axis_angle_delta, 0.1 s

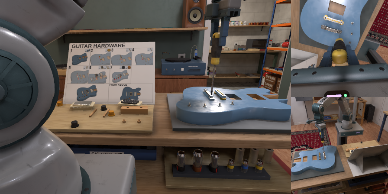R 528 -354 1123, 0 0 -100, -93 -37 0, 31. Camera -96 -152 1134, 95 7 -31, 7 -100 -2

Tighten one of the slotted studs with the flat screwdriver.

position: 0.2 0.1 0.1; rotation: 0.00 0.00 1.00 30.0; gripper: 2.2
